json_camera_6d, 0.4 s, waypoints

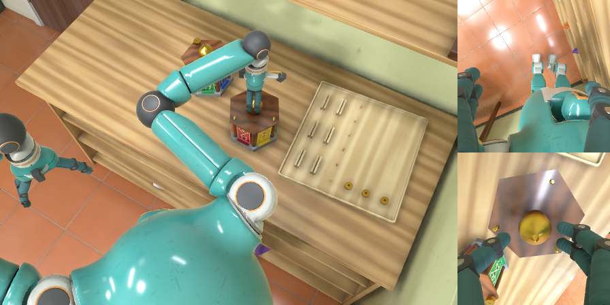R 79 -164 1276, 4 45 89, -13 89 -44, 58, tips 0 -38 146, 12 37 147, -12 37 147. L -392 71 966, 3 45 89, 88 -43 19, 126, tips 0 75 145, 12 -74 147, -12 -74 147. Base. Camera 1257, -3 -45 -89
{"right": {"position": [0.079, -0.164, 1.276], "rotation": [0.991, 0.096, -0.089, -0.125, 0.890, -0.438], "gripper": 0.058, "thumb": [0.000, -0.038, 0.146], "index": [0.012, 0.037, 0.147], "middle": [-0.012, 0.037, 0.147]}, "left": {"position": [-0.392, 0.071, 0.966], "rotation": [-0.470, -0.782, 0.409, 0.882, -0.432, 0.186], "gripper": 0.126, "thumb": [0.000, 0.075, 0.145], "index": [0.012, -0.074, 0.147], "middle": [-0.012, -0.074, 0.147]}, "base": [0.000, 0.000, 0.000]}

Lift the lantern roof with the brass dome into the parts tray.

{"right": {"position": [0.081, -0.142, 1.315], "rotation": [0.992, 0.099, -0.082, -0.125, 0.892, -0.435], "gripper": 0.058, "thumb": [0.000, -0.039, 0.146], "index": [0.012, 0.038, 0.147], "middle": [-0.012, 0.037, 0.147]}, "left": {"position": [-0.392, 0.071, 0.966], "rotation": [-0.470, -0.782, 0.409, 0.882, -0.432, 0.187], "gripper": 0.126, "thumb": [0.000, 0.075, 0.145], "index": [0.012, -0.074, 0.147], "middle": [-0.012, -0.074, 0.147]}, "base": [0.000, 0.000, 0.000]}
